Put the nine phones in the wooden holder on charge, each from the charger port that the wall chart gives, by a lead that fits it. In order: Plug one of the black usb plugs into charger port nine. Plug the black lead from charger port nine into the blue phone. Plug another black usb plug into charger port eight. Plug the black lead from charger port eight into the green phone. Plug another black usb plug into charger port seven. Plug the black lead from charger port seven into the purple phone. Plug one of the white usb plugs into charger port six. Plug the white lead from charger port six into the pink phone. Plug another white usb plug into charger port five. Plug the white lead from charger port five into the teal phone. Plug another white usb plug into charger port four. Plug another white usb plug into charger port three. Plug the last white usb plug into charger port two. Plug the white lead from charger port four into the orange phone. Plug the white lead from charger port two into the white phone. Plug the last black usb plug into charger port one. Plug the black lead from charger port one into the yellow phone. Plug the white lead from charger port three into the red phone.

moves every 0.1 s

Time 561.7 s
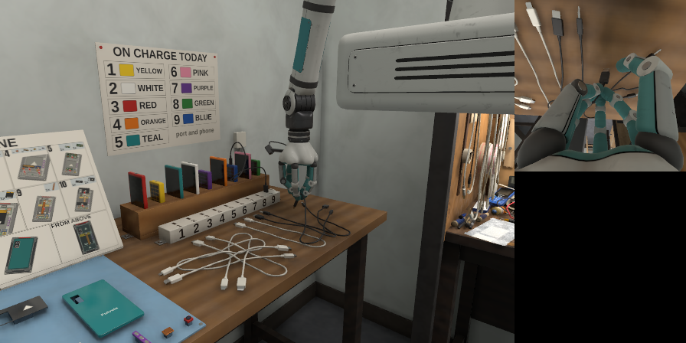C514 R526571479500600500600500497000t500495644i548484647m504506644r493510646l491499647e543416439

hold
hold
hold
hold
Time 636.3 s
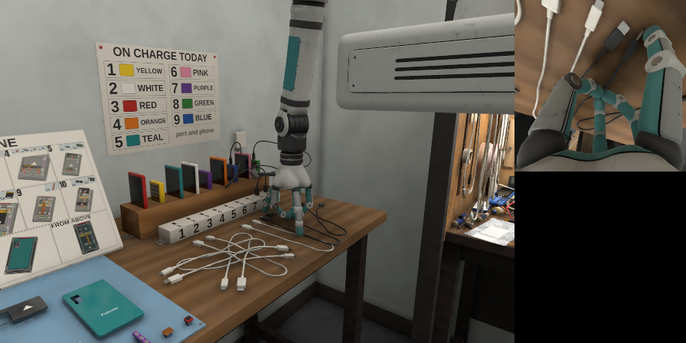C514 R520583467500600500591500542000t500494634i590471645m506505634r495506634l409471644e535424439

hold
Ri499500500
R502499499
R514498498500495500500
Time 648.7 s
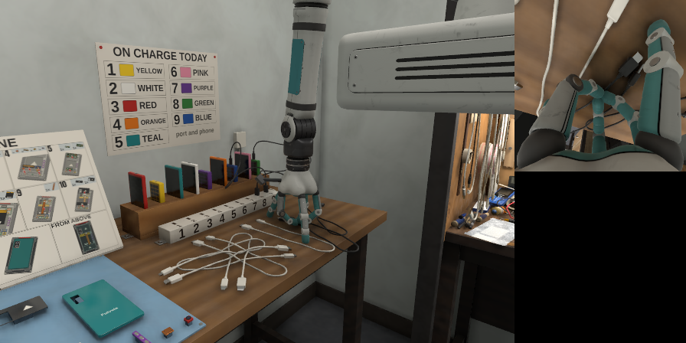C514 R523586461500600500592500540000t500496635i595469642m504507635r492505628l410470644e535424439

R501503499500499500500
Ri497501502m488482484
Ri496501502r507496495
Rm488481484
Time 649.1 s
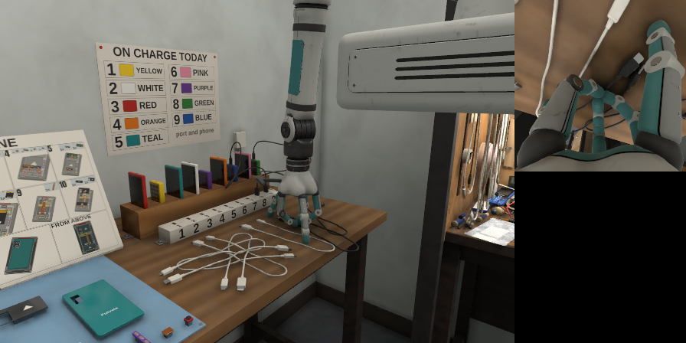C514 R523586461500600499591501541000t500496635i595469642m504507636r492505628l410470644e535425439

R501499500500500500500i497501501
Ri496501502r507496494
R501500499t500519480i496501502m488481483
Ri495502502
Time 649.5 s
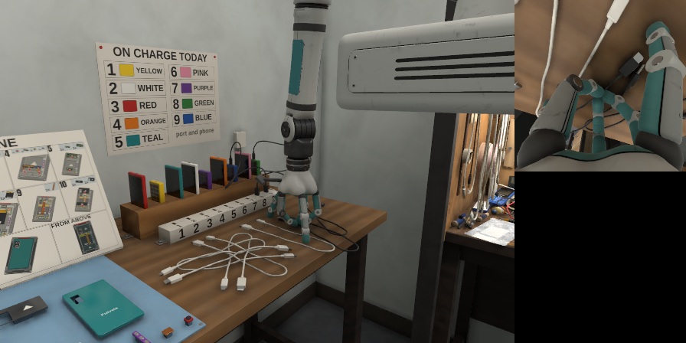C514 R523586461500600499591501541000t500495636i594469643m504507636r492505628l410470644e535425439

hold
R501499500
hold
R501500499
hold
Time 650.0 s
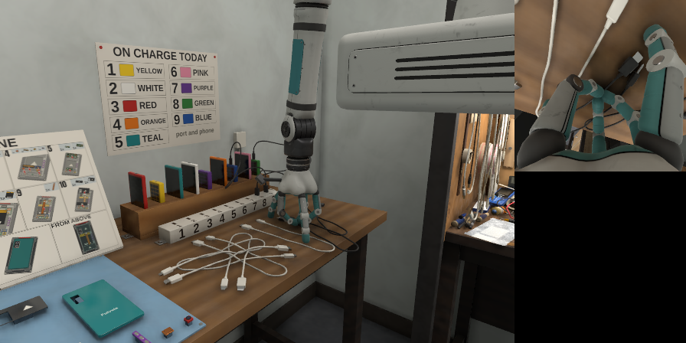C514 R523586461500600499591501541000t500495636i591470644m504507636r492505628l410470644e535424439

R501499500
hold
hold
hold
Rt500519481m489483484
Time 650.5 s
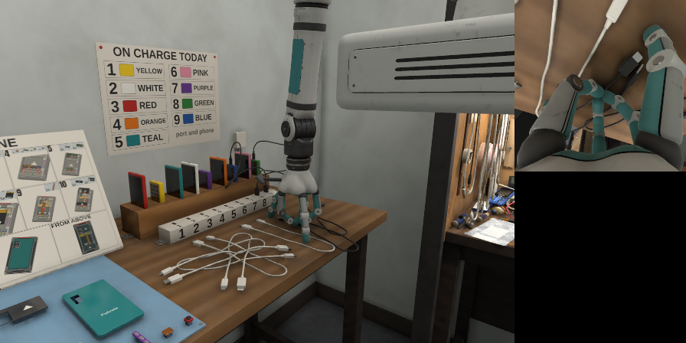C514 R523586461500600499591501541000t500495636i591471644m504507636r492505628l410470645e536424439

Rt500514485i503499499m491486486r505498496l497499499
Rt500501493i506498497m499497492r501503500l491497495
Rt500489498i513496492m507507499r497508504l485495491
Rt500487499i516495489m508510500r497509504l483495489
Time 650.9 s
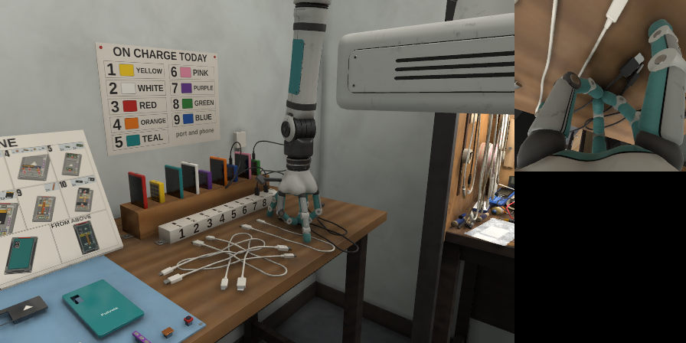C514 R523586461500600499591501541006t500491632i599468640m506509633r491508630l400467639e535424439

Rt500487500i515495489m507508499l485496489
Rt500494500i511496492m503504499r499504502l490497492
Ri506498495
Rl496499496
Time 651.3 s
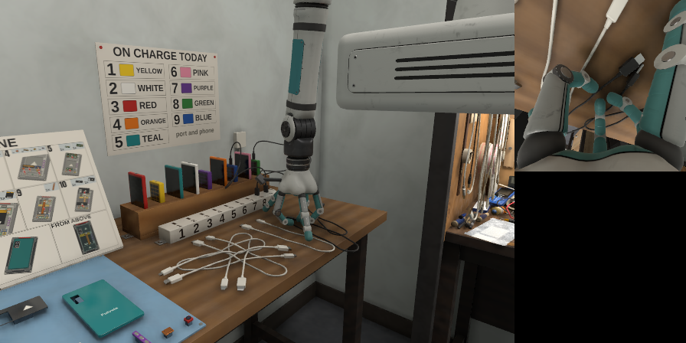C514 R523586461500600499591501541020t500481633i612464630m511515633r490514632l388464630e535424439

Ri501500499r500501500l498499498
hold
hold
R501487498501500500500
R501473498
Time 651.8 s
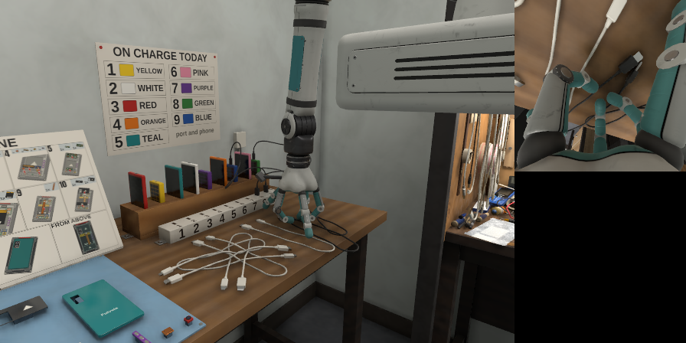C514 R523584461500600499591500541021t500481633i613464629m511515633r490515632l387463629e536423439

R500461498
R501459499
R501473499
R501490500
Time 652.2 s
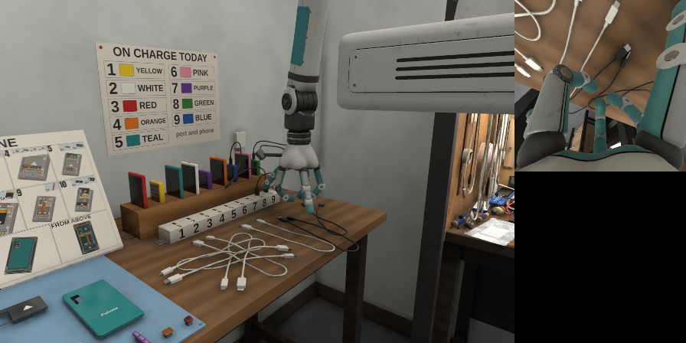C514 R524569460500600500591500541021t500481633i613464629m511515633r490515632l387463629e539410432

hold
hold
hold
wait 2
R503486502501494500500
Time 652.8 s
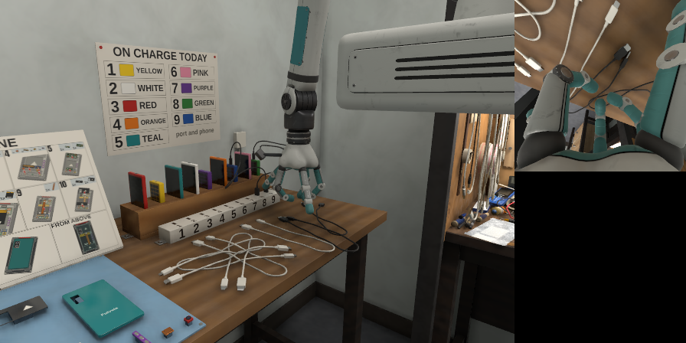C514 R523569461500600500591500541021t500481633i613464629m511515633r490515632l387463629e539410432

R506475505501488501500
R512479512501487501500
R517493517500489500500
R514508515499491499500
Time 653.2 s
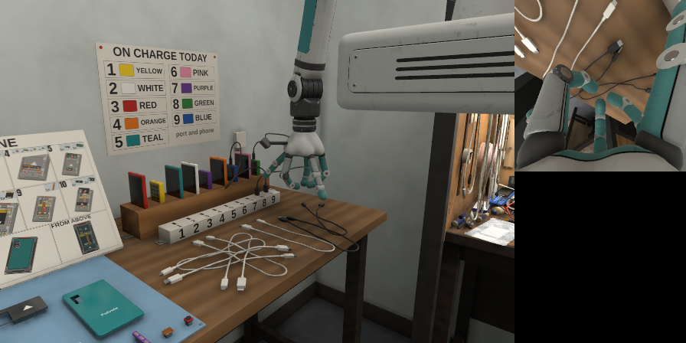C514 R528562465499600501583500556021t500481633i613464629m511515633r490515632l387463629e544405431

R508517508499493499500
R503513502
R501504500500498500500
hold
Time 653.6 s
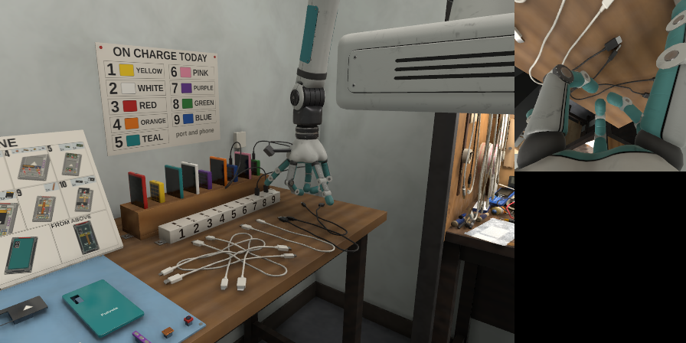C514 R530567468500600500579500561021t500481633i613464629m511515633r490515632l387463629e544409434

hold
hold
hold
hold
R501510499
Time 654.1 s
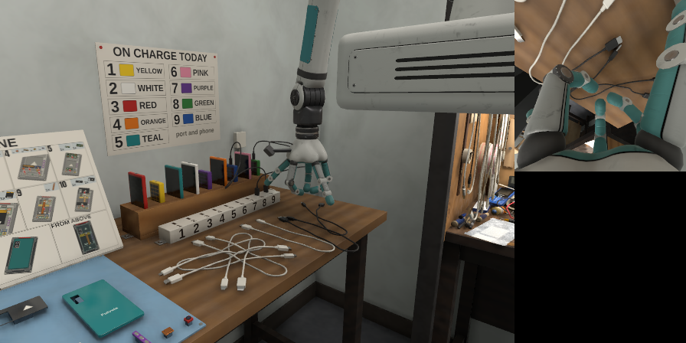C514 R530567468500600500579500562021t500481633i613464629m511515633r490515632l387463629e544409434

R501521499
R501526500
R501525500
R501525500
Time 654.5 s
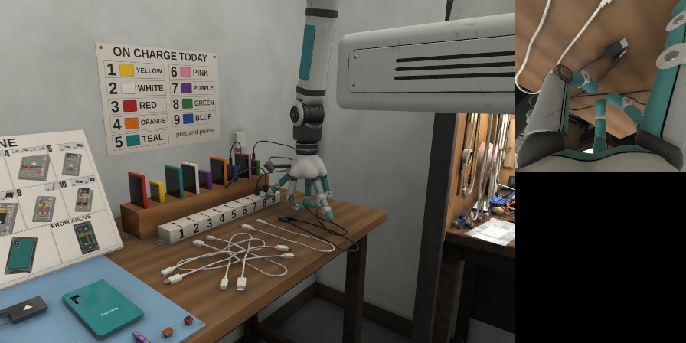C514 R530579468500600500579500562021t500481633i613464629m511515633r490515632l387463629e542418439

R501524499
R500521499
R500516499
R501511499
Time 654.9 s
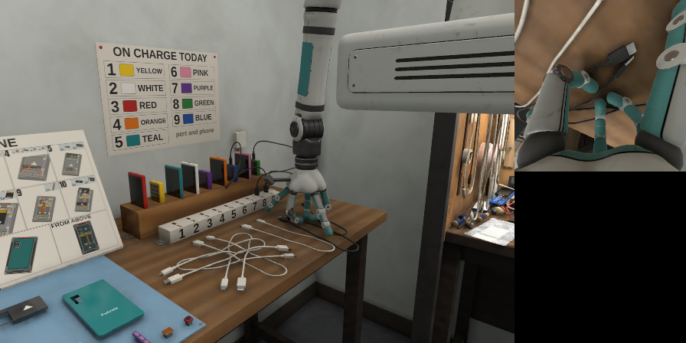C514 R530587468500600500579500562021t500481633i613464629m511515633r490515632l387463629e541426443

R501507499
hold
R500501500
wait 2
Rt500503500m498497500r502497500
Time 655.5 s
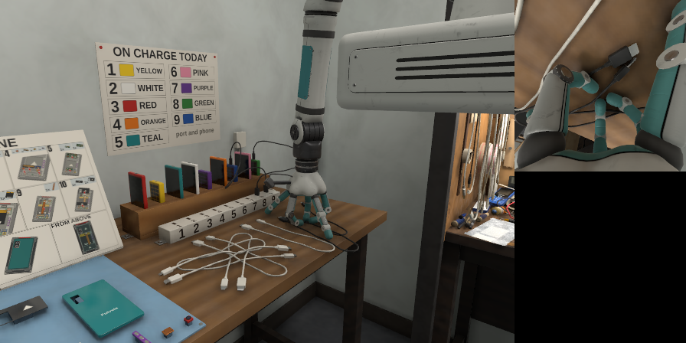C514 R530588468500600500579500562020t500482632i613464629m511515632r490514632l387463629e541427443

Rt500505500m497496500r503496500
hold
Rt500504500m497496500r503496500
Rt500504501m498496501r502496501
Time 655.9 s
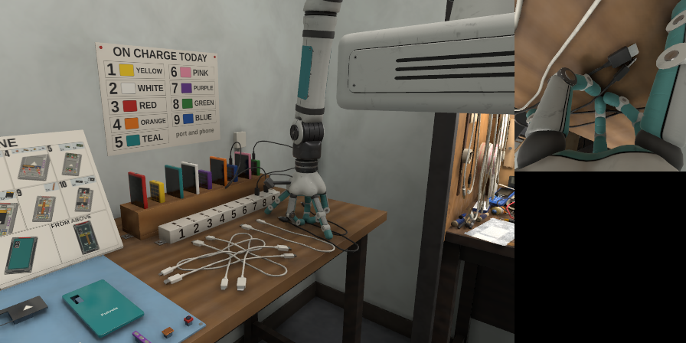C514 R530589468500600500579500562009t500488632i613464629m507510632r493510632l387463629e541427443

Rt500504501m498496501r502496501
Rt500504501m497497501r503497501
Rt500505500m496496500r504496500
Rt500505500m496496501r505496501
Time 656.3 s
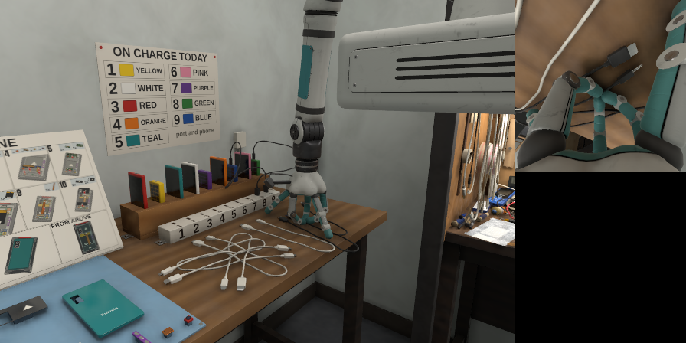C514 R530588468500600500579500562001t500492633i613464629m506507633r494506633l387463629e541427443

Rt500505499m495495501r505495501
Rt500501499m498498499r502499499
Rt500508493i497501502m495494494r506494494l502501501
Rt500515487i494502505m491489488r510490488l504502504
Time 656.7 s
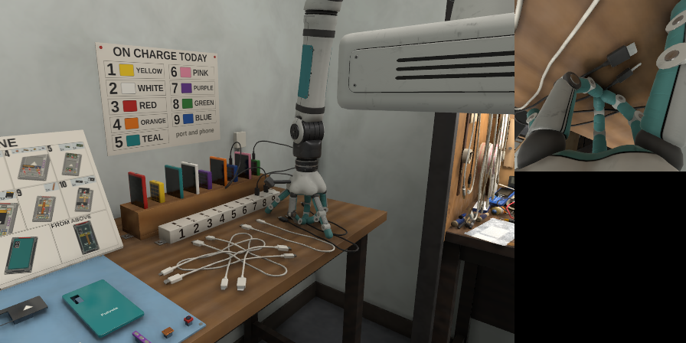C514 R530588468500600500579500562000t500493634i611464630m505505634r494505634l389464630e541427443

Rt500519483i494502505m488486485r512486485l506502505
Ri494502505l506502505
Ri494502505l506502505
Ri494502505l506502505
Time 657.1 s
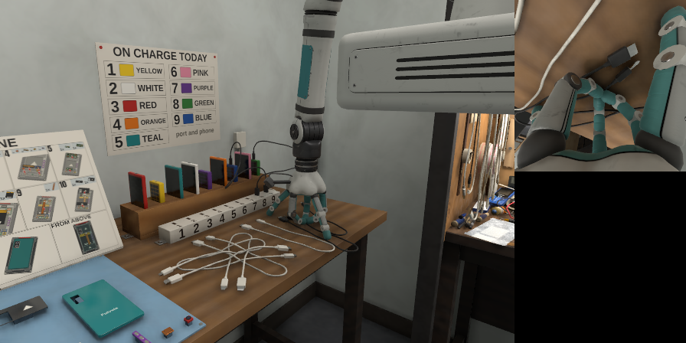C514 R530588468500600500579500562000t500494634i606466635m505505634r494505634l393466635e541427443

Ri494502504l506502505
Ri494502504
R501498499i494502504l506502505
R501492499i494502504
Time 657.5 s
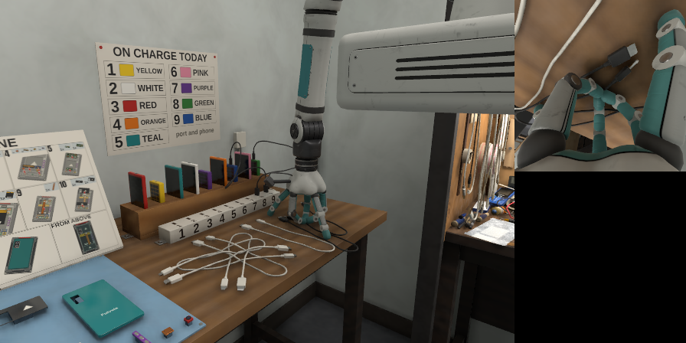C514 R530587468500600500579500562000t500494634i603467637m505505634r494505634l397467637e541427443

R501484499t500517483i494502504
R501477499i493502504
R501479499i493502504
R501489499i494502503
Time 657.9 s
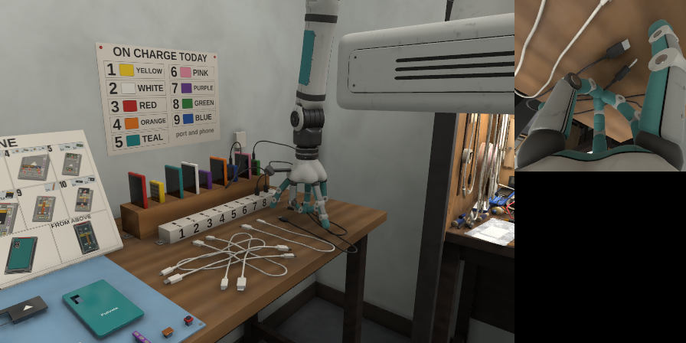C514 R530580467500600500579500562000t500494634i595469642m505505634r494505634l401468641e542420440

Ri495501503
R500499500i496501503
Ri496501502
hold
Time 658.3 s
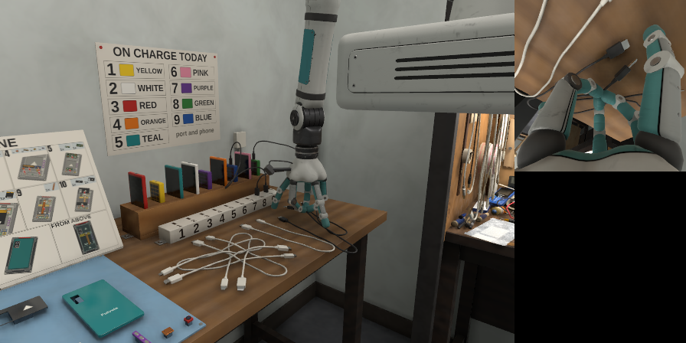C514 R530580468500600500579500562000t500494634i590471645m505505634r494505634l402468641e542419440

hold
R507499500500508500500
R513500502500515500500
R516500502500518500500
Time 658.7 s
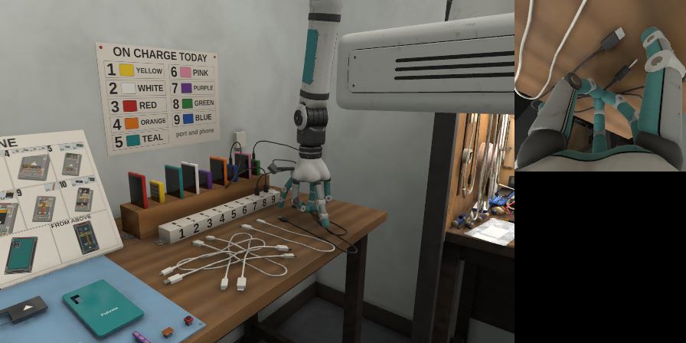C514 R533580468500600500587500550000t500494634i589471645m505505634r494505634l402468641e544419441

R515500502500518500500
R515500502500518500500
R515500502500518500500
R515500501500519500500
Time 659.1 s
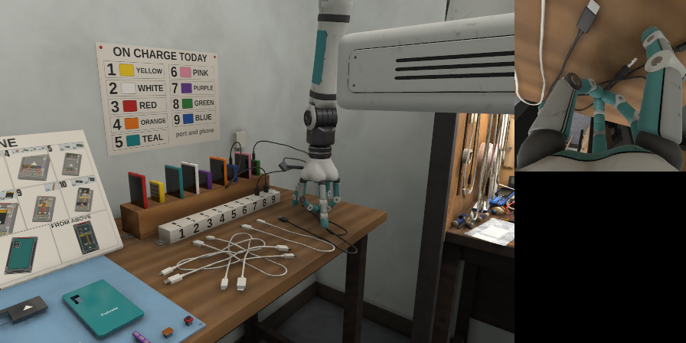C514 R539580469500600500597500525000t500494634i589471645m505505634r494505634l402468641e548419442

R515500501501518500500
R515500502501518500500
R515500502500518500500
R515500502500518500500
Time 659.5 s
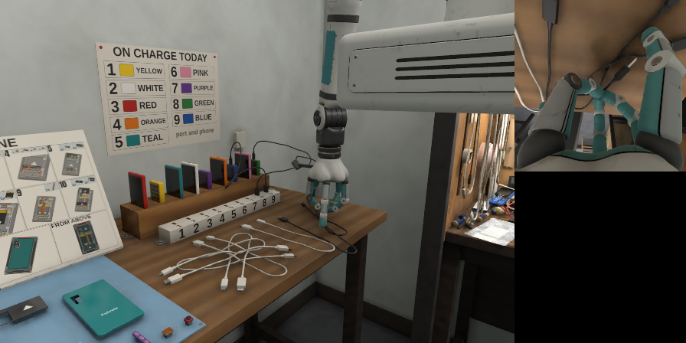C514 R546580470500600500600500497000t500494634i589471645m505505634r495505634l402468641e552419444

R515500502500518500500
R514500502500518500500
R515500502500518500500
R515501502500518500500
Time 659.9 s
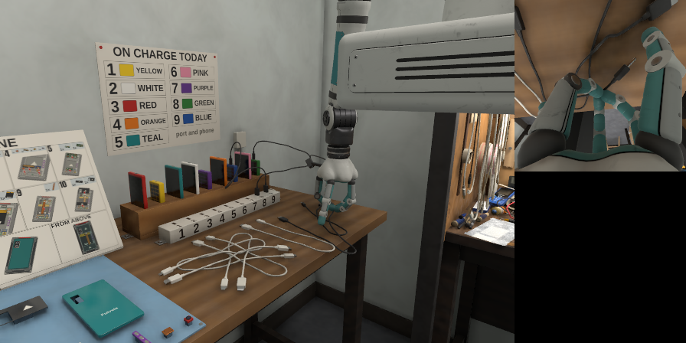C514 R552580471499600500596501471000t500494634i589471645m505505634r495505634l402468641e557419445

R515501502500518500500
R514503502500518499500
R513505502500517499500
R510511501500510500500
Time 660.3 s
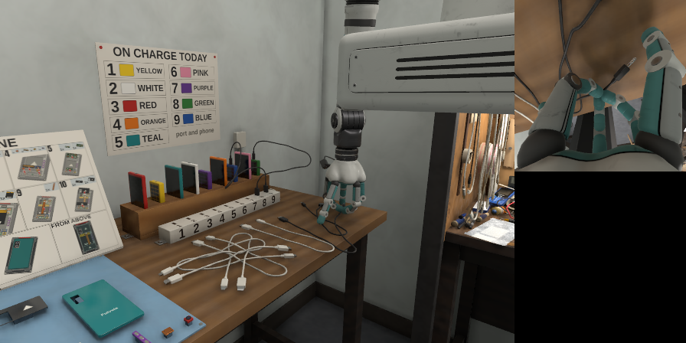C514 R558582472500600500585500448000t500494634i589471645m505505634r495505634l402468641e561421446

R507516500
R503512499
R501504499501500500500
hold
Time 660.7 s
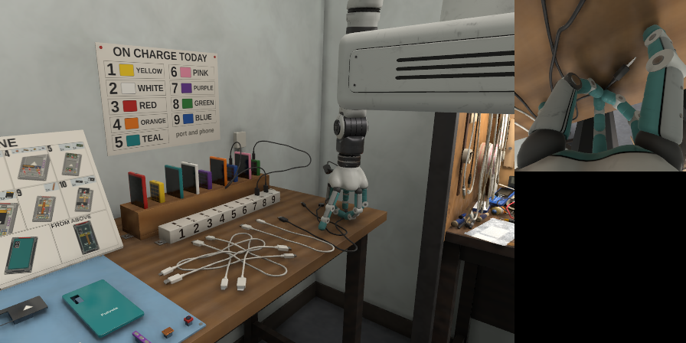C514 R559586472500600501585501447000t500494634i590470644m505505634r495505634l401468641e562425448

hold
R500501499
R501499499500500500500
hold
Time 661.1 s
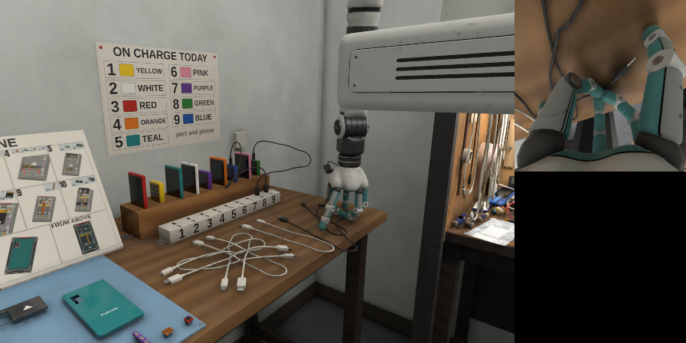C514 R559586472500600502585501447000t500494634i590470644m505505634r495505634l401468641e562424448

hold
R500500499
hold
R501499499500500500500
hold
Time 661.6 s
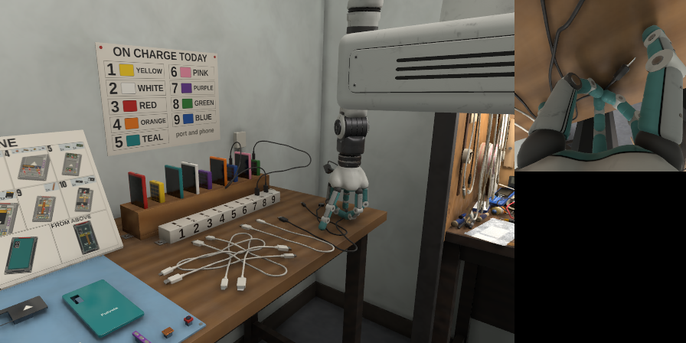C514 R559586473500600502585501447000t500494634i590470644m505505634r495505634l401468641e562424448

hold
hold
Rr511487485l497499498
Rt500511488i506499498m492492490r508492490l496499497
Rt500498494i512497494m500502496r500502495l492497494
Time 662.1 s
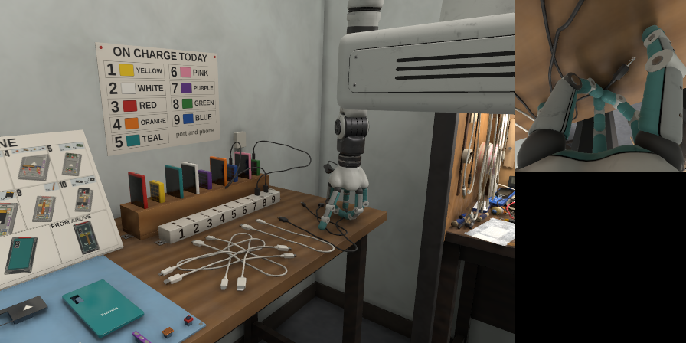C514 R559586473500600502585501447000t500494634i591470644m505505634r495505634l400468640e562424448

Rt500490498i520494487m505510500r495509498l488496490
Rt500488499i517494487m506510500r494510499
Rt500489502i512496491m506510502r495510501
Rt500496501i506498494m503504500r498504501l496499496
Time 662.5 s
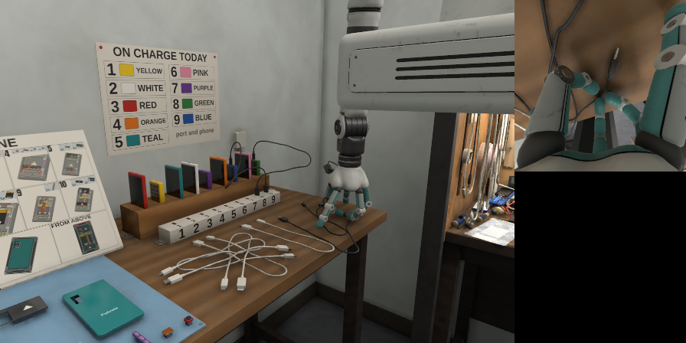C514 R559586472500600502585501447019t500482632i610464632m510514633r490513632l389464631e562424448

hold
Rm499499500l498499498
Rl497499497
Ri500500501
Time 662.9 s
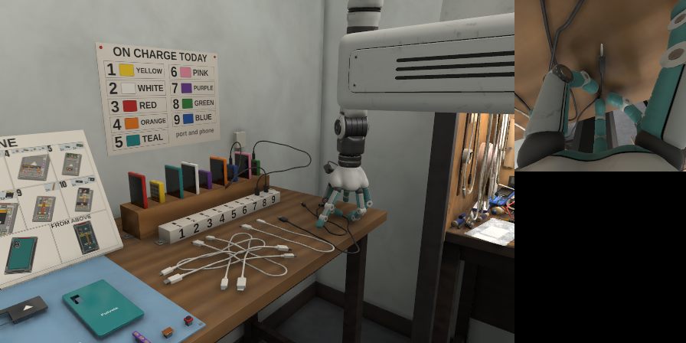C514 R559586472500600502585501447020t500482632i612464629m511515633r489515633l389464631e562424448

Rl498499498
Ri500500501
R500497499
R499486499498500500500
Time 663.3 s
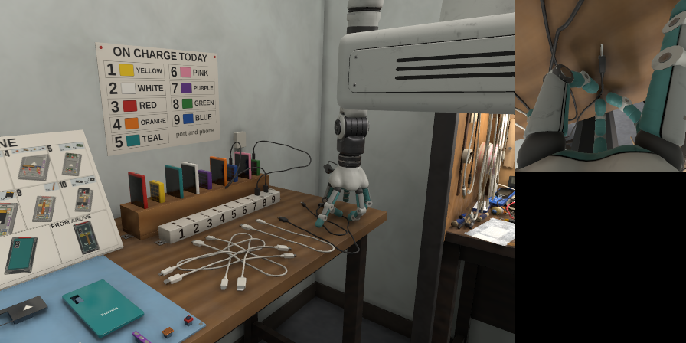C514 R559586472500600502585501447020t500482632i612463630m510514633r489515633l387463629e562424448

R499473499
R500462499i501500499
R501459499
R501472499
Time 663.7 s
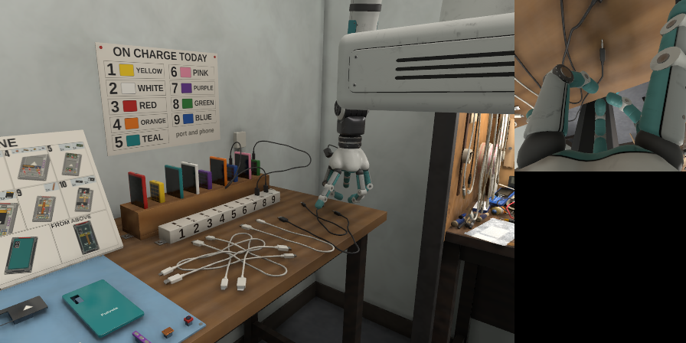C514 R559572472500600500585500447020t500482632i611464631m510514633r489515632l387463629e563412442

R500490499i502499498
R500499499
hold
Ri501500499
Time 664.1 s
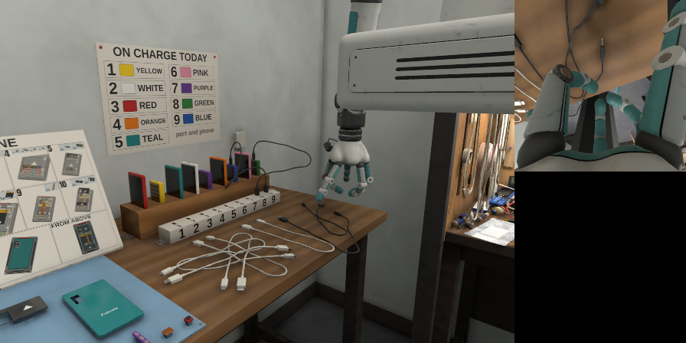C514 R559569472500600500585500447020t500482632i613463629m510514633r489515632l387463629e563410440

hold
hold
R491488498501491500500
R482478497501481500500
R473478495501475500500
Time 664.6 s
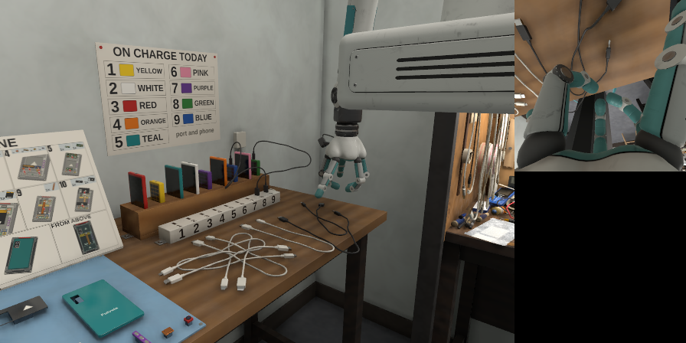C514 R555565472500600501591500459020t500482632i613464629m510514633r489515632l387463629e561406437

R468486494500473500500
R465492494499472500500
R464496495499472500500
R463498495500472500500
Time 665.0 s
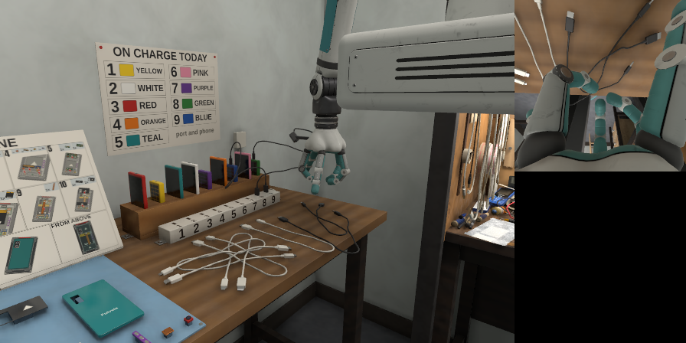C514 R540561470500600500600500498020t500482632i613464629m510514633r489515632l387463629e552404433

R464500494500473500500
R465502494499473500500
R467506495499475500500
R474512496500483501500
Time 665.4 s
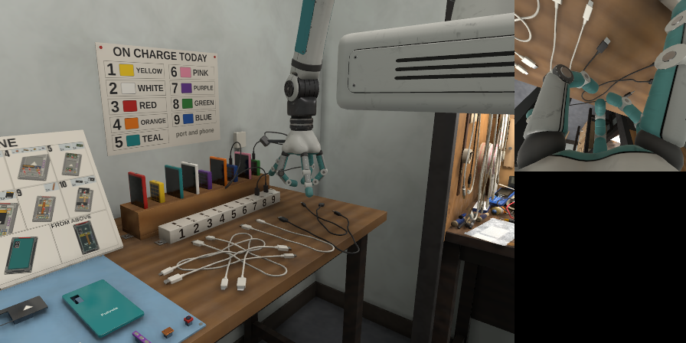C514 R525562468501600500593499537020t500482632i613464629m510514633r489515632l387463629e542406431

R482516497500492501500
R492512498500497501500
hold
hold
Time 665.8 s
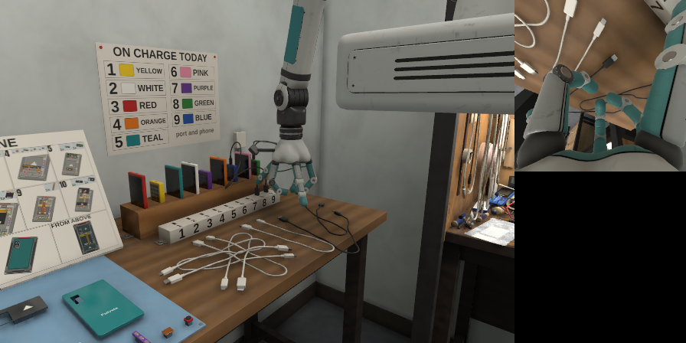C514 R520567468500600500589500545020t500482632i613464629m510514633r489515632l387463629e538410433

hold
hold
hold
hold
R500510499500503500500
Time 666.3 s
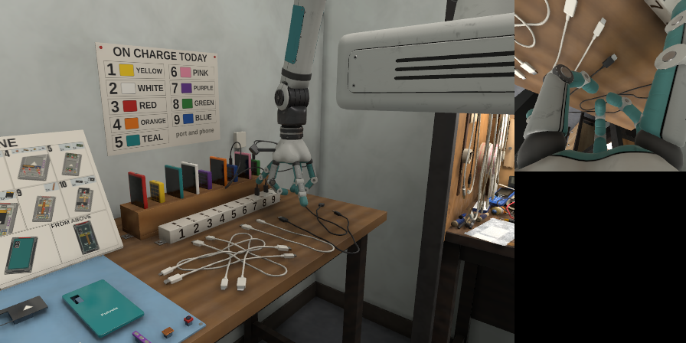C514 R520567467500600500589500545020t500482632i613464629m510514633r489515632l387463629e539410433

R500521498500505500500
R500526498500505500500
R500525499500505500500
R501525499
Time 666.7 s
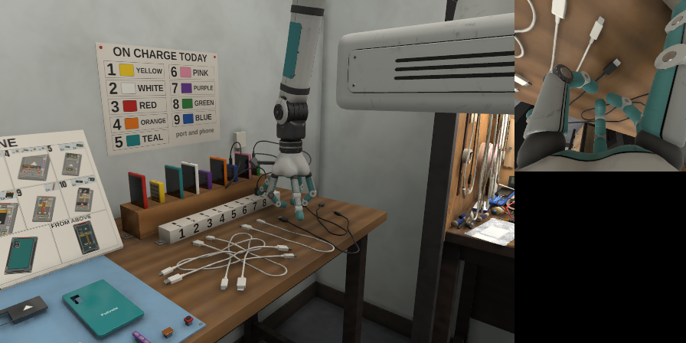C514 R519577467500600499593500538020t500482632i613464629m510514633r489515632l387463629e536419437

R501524499
R501521499
R500517500
R500511500
